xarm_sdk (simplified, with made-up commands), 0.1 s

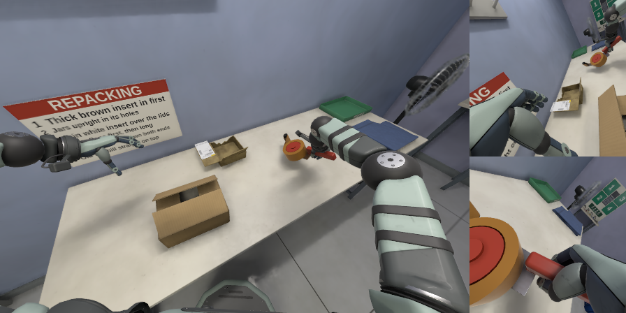R 670 -352 113, 11 6 -99, 52 -86 0, 0, tips 12 34 102, 17 45 104, 4 41 102, -10 45 101. L 450 337 298, 11 -41 -91, -91 32 -25, 81, tips 13 11 103, 18 -90 104, 3 -90 105, -11 -90 103. Base. Head 2 46. Camera 136 4 647, 69 3 -72, 4 -100 0
right.set_servo_cartesian([669.8, -351.6, 112.9, 179.9, -7.2, 31.2])
right.set_gripper_position(0)
right.move_thumb(11.5, 34.1, 101.6)
right.move_index(16.9, 44.8, 103.6)
right.move_middle(3.8, 40.7, 102.2)
right.move_ring(-9.6, 45.0, 100.7)
left.set_servo_cartesian([449.9, 337.0, 298.2, -164.5, -19.8, -114.9])
left.set_gripper_position(850)
left.move_thumb(12.9, 10.8, 103.0)
left.move_index(18.0, -89.6, 103.7)
left.move_middle(3.2, -89.6, 105.0)
left.move_ring(-10.6, -89.5, 102.7)
base.move(0.0, 0.0, 0.0)
head.move(2.2, 45.9)

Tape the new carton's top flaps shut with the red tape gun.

right.set_servo_cartesian([670.6, -350.9, 157.4, 180.0, -7.6, 31.2])
right.move_thumb(15.2, 52.6, 92.8)
right.move_index(16.6, 31.8, 98.1)
right.move_middle(3.8, 39.3, 101.7)
right.move_ring(-9.6, 44.1, 100.7)
left.set_servo_cartesian([449.6, 337.3, 298.2, -164.5, -19.9, -114.9])
left.move_index(18.0, -89.9, 103.5)
left.move_middle(3.2, -89.1, 104.6)
left.move_ring(-10.9, -89.3, 102.6)
head.move(2.3, 46.0)
